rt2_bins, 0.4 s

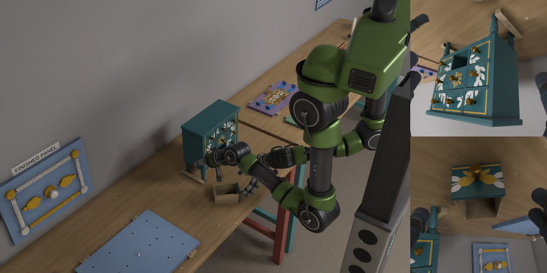R 431 15 83, 45 44 -78, -70 71 0, 109, tips 0 -63 146, 12 63 147, -12 62 147. L 512 115 218, 44 -51 -74, 74 67 -2, 126, tips 0 72 145, 12 -71 147, -12 -71 147. Base. Camera -294 1188 1375, 49 -62 -61, -79 -61 -2

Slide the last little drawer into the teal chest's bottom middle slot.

0 143 143 101 128 128 128 102 128 139 128 128 118 128 128 118 128 128 128 128 128 128 128 1 128 128 128 128 128 128 128 128 128 128 128 128
